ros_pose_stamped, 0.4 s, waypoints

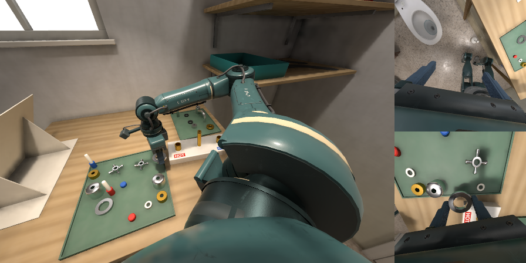R 377 -307 908, 0 0 -100, 86 -50 0, 53. L 307 281 1163, 0 0 -100, 0 -100 0, 110. Base. Head -61 38. Camera 72 -75 1304, 39 -69 -61, -87 -49 0
right_pose: {position: {x: 0.3766, y: -0.3066, z: 0.9079}, orientation: {x: -0.867, y: -0.498, z: -0.002, w: 0.002}}
right_gripper: {position: 0.0527}
left_pose: {position: {x: 0.3070, y: 0.2810, z: 1.1625}, orientation: {x: 1.000, y: 0.000, z: 0.000, w: 0.001}}
left_gripper: {position: 0.1100}
base: {forward: 0.0000, left: 0.0000, turn_left: 0.000}
head: {pan: -1.056, tilt: 0.661}

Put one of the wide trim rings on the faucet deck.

right_pose: {position: {x: 0.3734, y: -0.3941, z: 0.9156}, orientation: {x: -0.867, y: -0.498, z: 0.000, w: 0.000}}
right_gripper: {position: 0.0427}
left_pose: {position: {x: 0.3070, y: 0.2810, z: 1.1626}, orientation: {x: 1.000, y: 0.000, z: 0.000, w: 0.000}}
base: {forward: 0.0000, left: 0.0001, turn_left: 0.000}
